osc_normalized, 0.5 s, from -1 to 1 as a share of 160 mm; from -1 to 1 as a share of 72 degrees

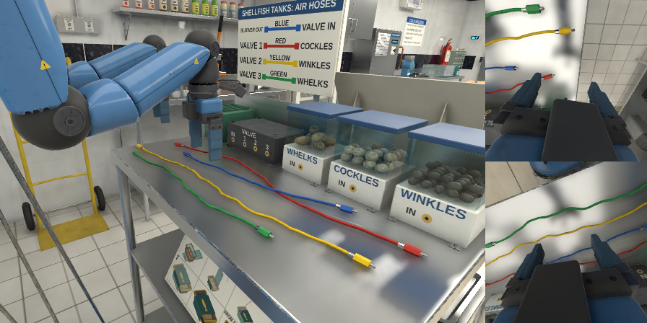R 449 -113 101, 2 1 -100, 12 99 1, 94. L 510 277 100, 2 -1 -100, 17 99 -1, 94. Base. Camera 101 -689 324, 59 73 -35, 79 -62 3

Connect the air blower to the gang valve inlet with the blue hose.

[0.128, -0.181, -0.032, 0.044, 0.010, -0.408, 0.27, 0.004, -0.084, -0.015, 0.008, -0.004, -0.077, 0.29, 0.002, 0.001, 0.000]
